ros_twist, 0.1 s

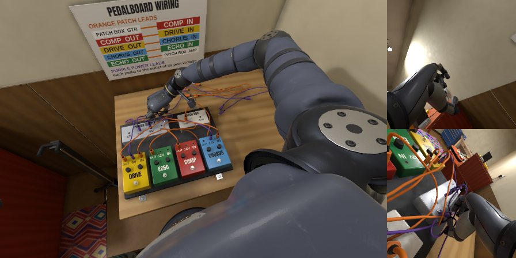R 562 -175 59, 22 13 -97, 4 99 14, 11, tips 18 28 107, 17 65 108, 7 43 75, -10 40 66, -21 39 59. L 521 285 368, 86 0 -50, -50 0 -86, 33, tips 15 -13 110, 15 -80 110, 7 -43 74, -10 -40 66, -21 -39 60. Base. Head -36 58. Camera 106 -40 672, 43 -31 -85, -59 -81 0

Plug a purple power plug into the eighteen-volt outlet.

right_twist: {linear: {x: 0.008, y: -0.006, z: -0.020}, angular: {x: 0.00, y: 0.00, z: 0.00}}
right_gripper: {position: 0.011}
right_thumb: {thumb_x: 0.000, thumb_y: 0.000, thumb_z: 0.000}
right_index: {index_x: 0.000, index_y: 0.000, index_z: 0.000}
right_middle: {middle_x: 0.000, middle_y: 0.000, middle_z: 0.000}
right_ring: {ring_x: 0.000, ring_y: 0.000, ring_z: 0.000}
right_little: {little_x: 0.000, little_y: 0.000, little_z: 0.000}
left_twist: {linear: {x: 0.000, y: 0.000, z: 0.000}, angular: {x: 0.00, y: 0.00, z: 0.00}}
left_gripper: {position: 0.034}
left_thumb: {thumb_x: 0.000, thumb_y: 0.000, thumb_z: 0.000}
left_index: {index_x: 0.000, index_y: 0.000, index_z: 0.000}
left_middle: {middle_x: 0.000, middle_y: 0.000, middle_z: 0.000}
left_ring: {ring_x: 0.000, ring_y: 0.000, ring_z: 0.000}
left_little: {little_x: 0.000, little_y: 0.000, little_z: 0.000}
cmd_vel: {linear: {x: 0.000, y: 0.000}, angular: {z: 0.00}}
head: {pan: 0.00, tilt: 0.00}
